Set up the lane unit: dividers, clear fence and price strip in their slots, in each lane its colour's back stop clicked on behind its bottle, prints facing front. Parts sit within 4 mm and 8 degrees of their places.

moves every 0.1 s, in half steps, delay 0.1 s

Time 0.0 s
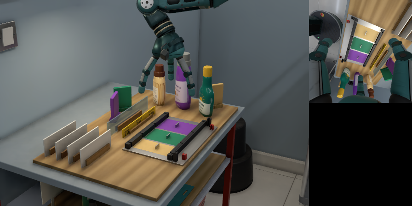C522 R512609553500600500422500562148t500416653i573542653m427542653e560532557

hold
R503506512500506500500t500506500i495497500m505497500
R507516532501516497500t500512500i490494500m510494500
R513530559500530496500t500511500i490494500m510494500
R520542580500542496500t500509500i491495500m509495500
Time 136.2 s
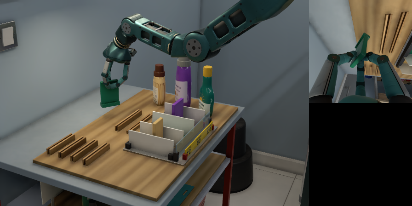C522 R461628604475596489545501411006t500481653i507504648m494504649e536579555

R443470408501480501500i481482482m521480478
R451474417500482503500i482482483m521480479
R459478432500484503500t500534477i482482483m521480479
R471484451499488501500i482482483m520480479
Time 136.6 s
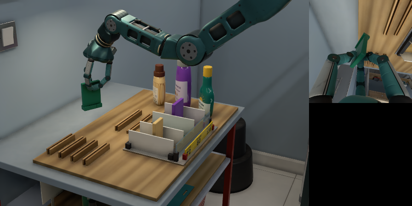C522 R449621584476596486558503419006t500481653i507504648m494504649e530578547

R480490467499492501500i483482483m520480479
R491496484i483482484m520479480
Rt500535477i484482484m519479480
Ri484482484m519479480
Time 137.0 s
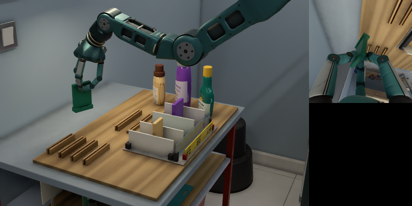C522 R444619576477596484563503423006t500481652i507504648m494504649e527577544

Rt500535476i484482484m519479480
R500498500i485481485m518479480
R500488500i485481485m518479481e499490499
R500472500i486481486m518478481e499472499
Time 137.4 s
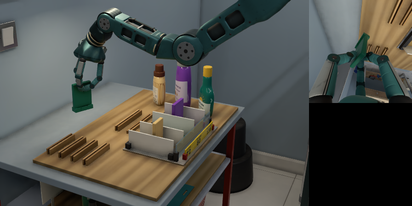C522 R444619576477596484563503423006t500481652i507504648m494504649e527577544

R500460500i486481486m517478481e500460500
R501458499i486481486m517478481e500458500
R501464499i487481486m517478481e501462499
R500480500i487481487m516478482e500478500
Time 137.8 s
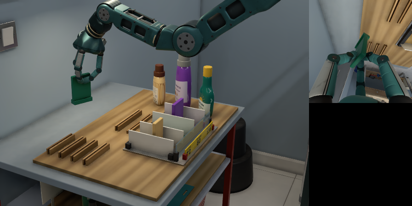C522 R444611576476596484563503423006t500481652i507504648m494504649e527570544

Rt500536475i488481487m516478482
Ri488481487m515477482
Ri489481487m515477482
Ri489481488m515477483
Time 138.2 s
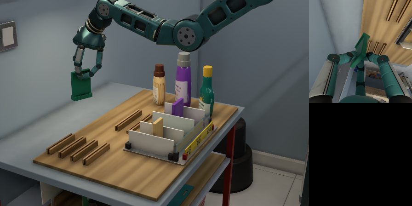C522 R444609576477596484563503423006t500482652i507504648m494504649e527567544

Ri489480488m514477483
Rt500536474i490480488m514477483 B499500503
Ri490480488m514477483 B497500511
Ri491480488m514477483 B495500523
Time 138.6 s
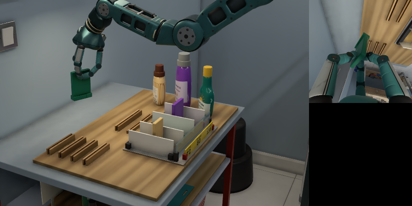C522 R444609575477596484564503423006t500482652i507504648m494504649e527567544

R502498496i491480488m514477483 B493500535
Ri491479489m514477484 B490500545
Ri491479489m513477484 B488499554
Ri491479489m513477484 B486499562
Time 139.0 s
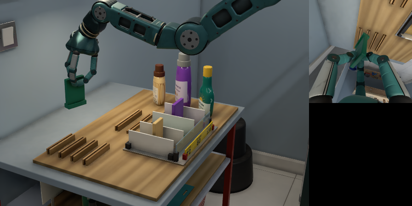C522 R442609556479596481572503431006t500482652i507504648m494504649e528567536

R502498499i492479489m513477484 B485499568
Ri492479489m513477484 B484499572
R499500498i492479489m513477484 B483499575
Ri492479489m513477484 B483499576
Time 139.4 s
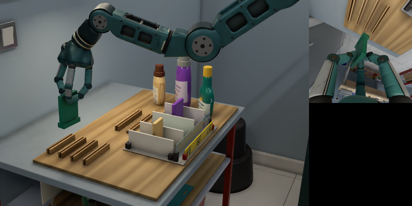C522 R444608521483596477585503448006t500482652i507504648m494504649e532567520

Rt500536474i492479489m513477484 B483499578
Ri492480489m513477484 B483499576
Ri492480489m513477484 B484499572
Ri492480489m513477484 B485499567
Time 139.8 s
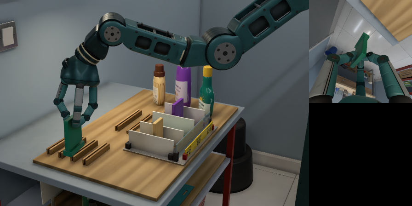C522 R455608484489596474595503469006t500482652i507504648m494504649e541567504

R500500502t500537473i492480489m513477484 B487499560
Ri492480489m513477484 B488499551
R498500502i492480489m513477484 B490499542
Ri492480489m513477484 B493499532
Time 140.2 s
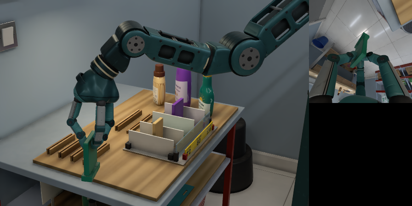C522 R469608458493596473599503486006t500482652i507504648m494504649e551567493

R498500502i492480490m513477484 B496499521
R498500502i492480490m513477484 B498500510
R498500504i493480490m513477484 B494500502
R498500502i493480490m513477484 B483500499
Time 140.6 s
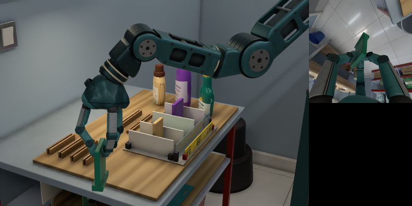C522 R474608451495596472600503492006t500482652i507504648m494504649e555567489

R502498502500500500500i493480490m513477484 B469500499
Ri492480490m513477484 B456500499
Ri492480490m513477484 B447500499
Ri493480490m513477484 B443500499
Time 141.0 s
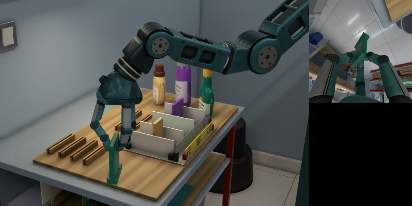C522 R483609462495596473600502492006t500482652i507504648m494504649e563567498

Ri493480490m513477484 B443500499
Ri493480490m513477484 B448500499
Ri492480490m513477484 B456500500
R496504496i492480490m513477484 B469500500
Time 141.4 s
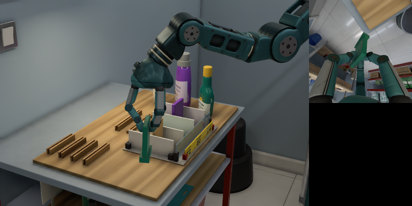C522 R500608482495596472600503491006t500482652i507504648m494504649e579567517

Ri493480490m513477484 B483500500
Ri493480490m513477484 B495500497
Ri493480490m513477484 B501500490
Ri492480490m513477484 B501500479
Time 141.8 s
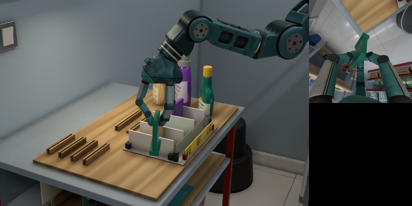C522 R504608488494596472600503491006t500482652i507504648m494504649e585567524

Ri492480490m513477484 B500500467
R502496508i493480490m513477484 B500500457
Ri493480490m513477484 B500500447
R500498506i493480490m513477484 B500500439
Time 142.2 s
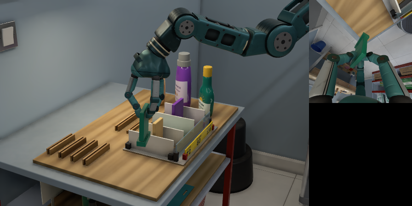C522 R496608505492596473598503480006t500482652i507504648m494504649e581567531

Ri492480490m513477484 B500500433
Ri492480490m513477484 B500500428
Ri493480490m513477484 B500500425
Ri493480490m513477484 B500500423
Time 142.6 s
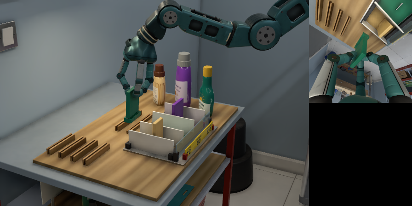C522 R487609541486596476591503460006t500482652i507504648m494504649e576567548

Ri493480490m513477484 B500500423
Ri492480490m513477484 B500500425
Ri492480490m513477484 B500500429
Ri493480490m513477484 B500500435
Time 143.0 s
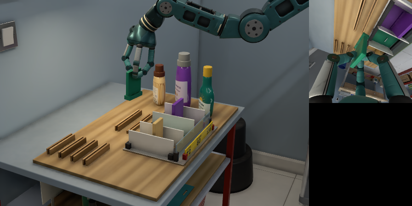C522 R487608582481596479580503440006t500482652i507504648m494504649e575567568

Ri493480490m513477484 B500500442
Ri493480490m513477484 B500500450
Ri492480490m513477484 B500500460
R500498497i492480490m513477484 B500500471
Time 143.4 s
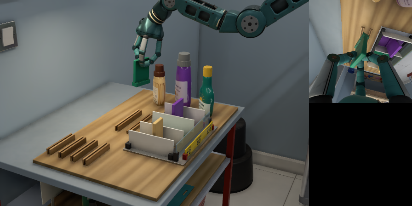C522 R493609611478596483568503427006t500482652i507504648m494504649e578567583

Ri493480490m513477484 B500500482
R499500496i493480489m513477484
R499500496i493480490m513477484
Ri493480490m513477484
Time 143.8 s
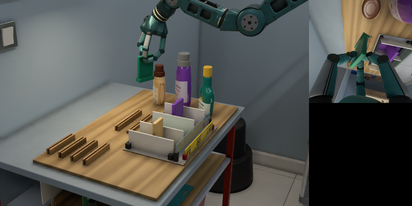C522 R495608618477596484565503424006t500482652i507504648m494504649e579567588

Ri493480490m513477484
Ri493480490m513477484
Ri493480490m513477484
Ri493480490m513477484
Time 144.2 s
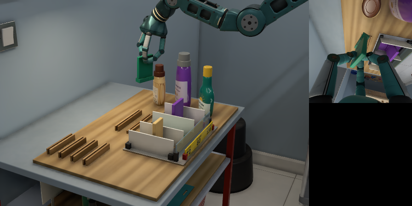C522 R495608618477596484565503424006t500482652i507504648m494504649e579567588

Ri493480490m513477484
Ri493480490m513477484
Ri493480490m513477484
R500500497i493480490m513477484
R505500482500496500500i493480490m513477484
R510498460498494501500i493480490m513477484
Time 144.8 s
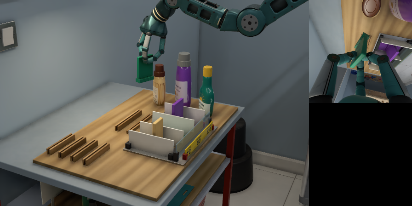C522 R495608617477596484565503424006t500482652i507504648m494504649e579567588

R516498433498490504500i493480490m513477484
R524498412498486504500i493480490m513477484
R530498397498482504500i493480490m513477484
R533498389497478505500i493480490m513477484
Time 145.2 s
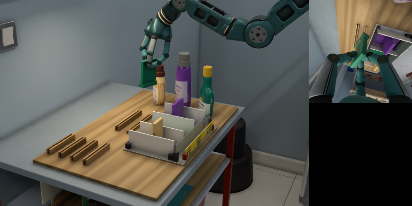C522 R499608601476595481571504430006t500482652i507504648m494504649e584574581

R536504386497476505500i493480490m513477484
R539510389498478504500i493480490m513477484
R539520399501480502500i493480490m513477484
R540532412502480499500i493480490m513477484
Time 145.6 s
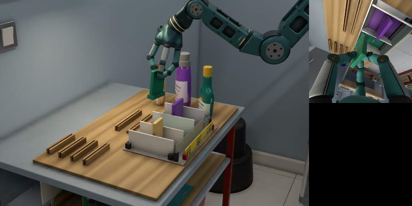C522 R507609576476594476582507443006t500482652i507504648m494504649e593584570

R537548436503484495500i493480490m513477484
R531562460505490493500i493480490m513477484
R517570480505494496500i493480490m513477484
R506570495502498499500i493480490m513477484
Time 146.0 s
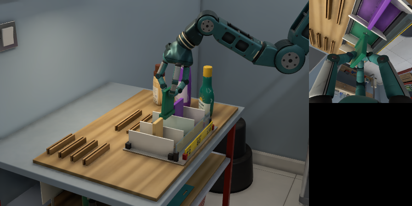C522 R515621564482596477588505452006t500482652i507504648m494504649e602589564

R500556500i493480490m513477484
R498538501i493480490m513477484
R500520500i493480490m513477484
Ri493480490m513477484
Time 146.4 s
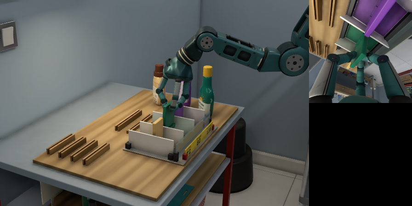C522 R515632564482596477588505452006t500482652i507504648m494504649e605591563

Ri493480490m513477484
Ri493480490m513477484
R501500502i493480490m513477484
R498504501496498495500i493480490m513477484
R498508501492498494500i493480490m513477484
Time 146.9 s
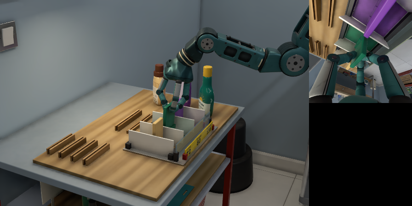C522 R515633564483596477588505452006t500482652i507504648m494504649e606591563

R498512501493498495500i493480490m513477484
R498516501i493480490m513477484
R500516500499500498500i493480490m513477484
R500514500i493480490m513477484
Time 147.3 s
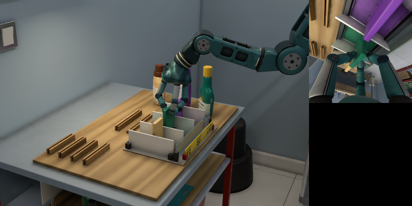C522 R515636564486595473589500454006t500482652i507504648m494504649e604590564

Ri493480490m513477484
R500502500i493480490m513477484
Ri493480490m513477484
Ri493480490m513477484
Ri493480490m513477484
R500508500i493480490m513477484
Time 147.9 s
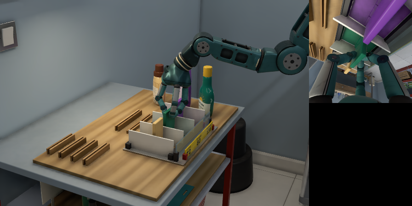C522 R515637564486595473588500453006t500482652i507504648m494504649e604590565

R500516500i493480490m513477484
R500518500i493480490m513477484
R503522500i493480490m513477484
R503526500i493480490m513477484
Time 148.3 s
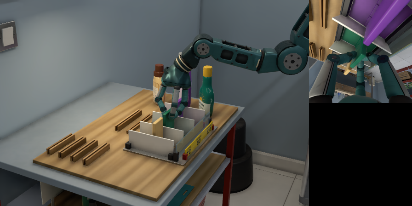C522 R515638564485595473588500453006t500482652i507504648m494504649e604590565

R501530502i493480490m513477484
Rt500532481i474485477m528484474
R501528502
hold
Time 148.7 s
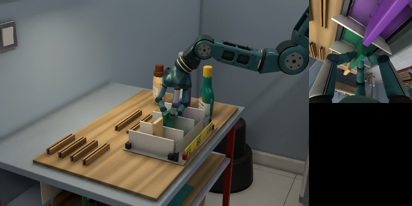C522 R515639563484595472588501453006t500482652i507504647m494504649e604590565

hold
R501520502
R501510502500500497500
R500504500
R501498502500500500500
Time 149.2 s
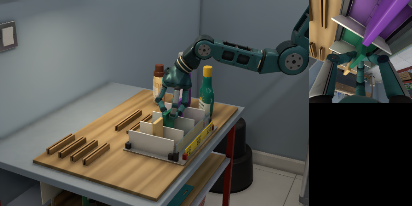C522 R515639563484595473588501453005t500481652i506504647m494503649e605591564

R501494502
hold
hold
Rt500498498i506504499m495503499
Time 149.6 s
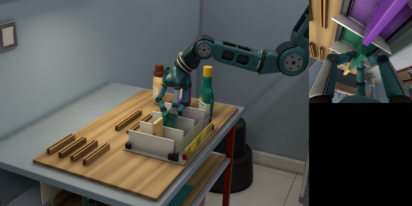C522 R515638563485595473588501453005t500481652i506504648m494503649e605591564

R500494500t500486498i508505499m492505499
Rt500488497
Rt500486499i508505499m492505499
R501502502t500499501i509505502m490506502
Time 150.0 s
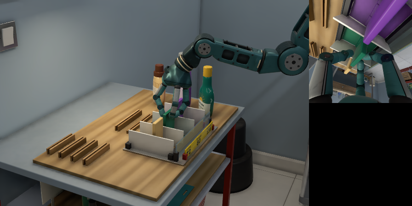C522 R515637564484595473588501453023t500470650i513507646m488507647e605591564

Rt500504503i505503505m495503504
Ri499500504m499501504
Ri497498503m502499503
Ri498499502
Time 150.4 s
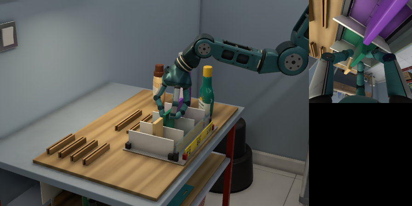C522 R515638564484595473588501453030t500472652i518510650m482511651e605591564

Rt500501500
hold
hold
R500478500i506504500m494504500
R500454500t500495500i511506500m489506500
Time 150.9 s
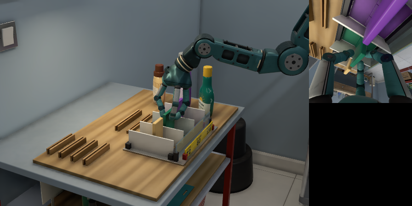C522 R515637564485595473588501453028t500473652i517510652m483510652e605591564

R501438510500504497500t500489500i515509500m485509500
R504434526502512493500t500484500i516509500m483510500
R506430553504526486500t500488500i512507500
R509432577504540480500m493504500
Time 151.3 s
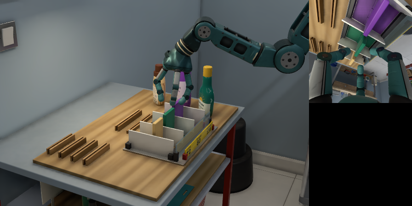C522 R516624568486596475585499447061t500460653i533519652m467519652e602589565

R511436594504550478500
R513442600503558476500
R517444602503562479500
R517446602505566482500
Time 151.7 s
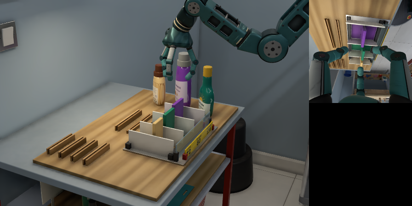C522 R519610588493598481557488418071t500456653i538522652m462522652e592583571

R519452600507568483500
R520452599508568485500
R522456598511568488500
R522460595512566489500
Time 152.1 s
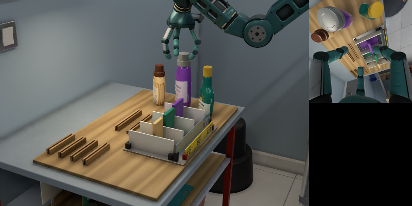C522 R523599611496599488508489401071t500456653i538522652m462522652e582573580

R521468588512560492500
R519480576512554492500
R517496556510542494500
R513512536507530496500
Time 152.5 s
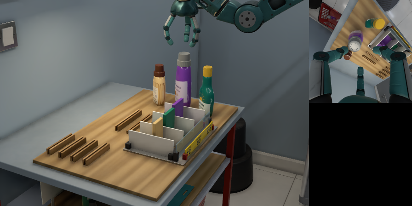C522 R528593629499600498464498407071t500456653i538522652m462522652e577564589

R506524516503516497500
R501530504
R500522500
hold
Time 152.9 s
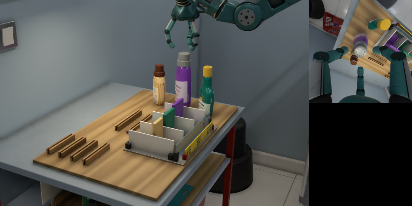C522 R529599633501600500454500411071t500456653i538522652m462522652e577563590

hold
hold
R500514500t500505500i496498500m504498500
R500528500501500502500
R502534499t500505500i496498500
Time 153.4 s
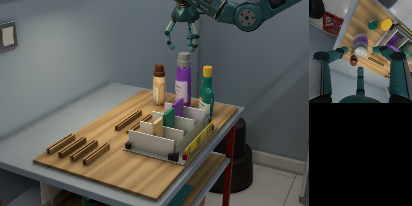C522 R529600633500600500454500411070t500457653i538522652m463521652e577564590

R500534497t500505500i496498500m504498500
R499528498t500505500i496498500m504498500
R500518500t500505500i496498500m504498500
R500508500t500505500i496498500m504498500
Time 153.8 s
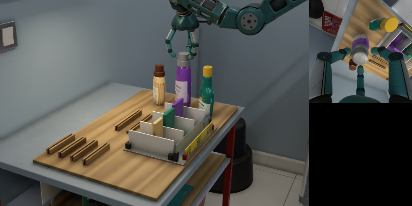C522 R529607633500600501454500411058t500464653i533519652m468519652e579566589

Rt500505500i496498500m504498500
Rt500505500i496498500m504498500
Rt500505500i496498500m504498500
Rt500505500i496498500m504498500
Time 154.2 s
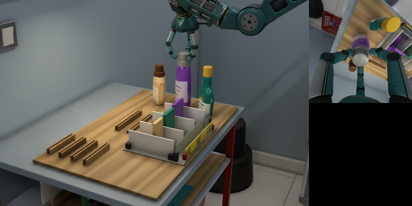C522 R529608633500600501454500411047t500470653i528516652m472516652e579567589

Rt500500499i496498500m504498500
Ri496498500m504498500
Rt500499500i496498500m499500500
Rt500508498i494496498m506496498
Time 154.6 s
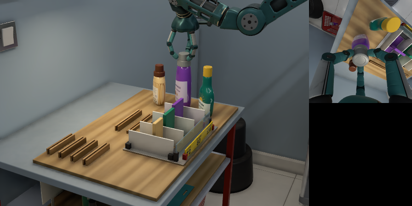C522 R529608633500600501454500411041t500471652i525514652m475514652e579567589

Rt500520493i481489490m520488490
Rt500530486i470482480m532481480
Rt500524488i474485484m527484484
Rt500522490i477486487m524486487
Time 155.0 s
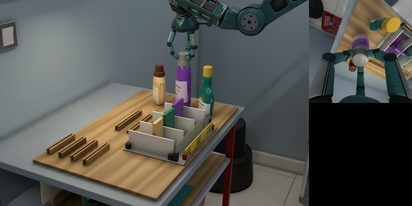C522 R529608633500600501454500411036t500473652i522513652m477513652e579567589

Ri477486487m523486487
Ri477486487m523485487
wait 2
R500496500i477486487m523485487
Ri477486487m523485487
Ri477486487m523485487
Ri477486487m523485487
Ri478486487m523485487
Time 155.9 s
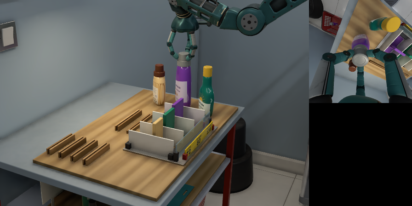C522 R529608633500600501454500411036t500473652i522513652m477513652e579567589

R500490500i478485487m523485487
R500476500i478485487m523484487
R491466492497504500500i478485487m523484487
R477466480495508497500t500523489i476484485m525483485
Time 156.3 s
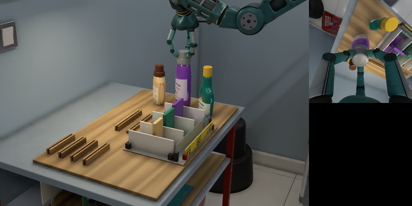C522 R529605633500600500454500411036t500473652i522513652m477513652e579566589

R462472469493516495500t500526487i473482482m528481482
R449476460492524497500t500528485i470481479m531480479
R441480456493532504500t500530484i468480478m532479477
R438484459496544514500i469480478m532479477
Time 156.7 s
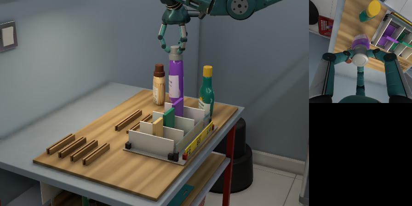C522 R519600625501600495441497419036t500474652i522513651m477513652e570554590

R441488469500554521500i469480479m532479478
R449490478503562524500i469480478m532479478
R460496487503566524500i469480478m532479478
R466500495501568526500i469480478m532479478
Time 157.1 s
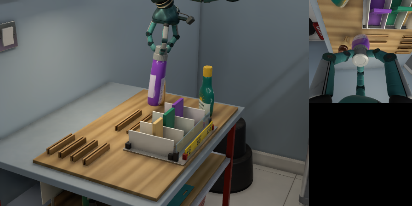C522 R507599619485599498414486450036t500474652i522513651m477513651e563540589

R472502498500568524500i469480478m532478478
R476504500496568522500t500529485i469479478m532478478
R480504496493570519500i469479478m531478478
R485500495490570516500i469479478m531478478
